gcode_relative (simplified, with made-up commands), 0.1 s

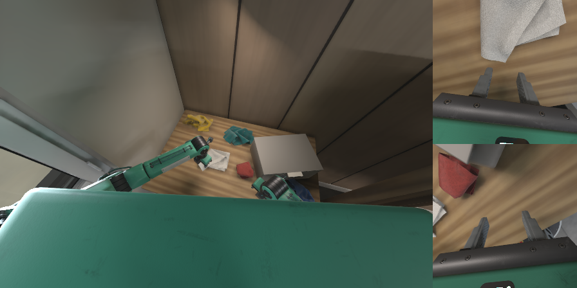R 318 -205 941, 16 3 -99, -67 -73 -14, 59. L 477 103 910, 1 2 -100, -63 -77 -2, 44. Base. Head 3 58. Camera 123 3 1702, 53 3 -85, 5 -100 0

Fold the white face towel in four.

T1 G91 G1 X-0.1 Y0.6 Z0.2
T2 G91 G1 X-1.5 Y2.4 Z-0.2
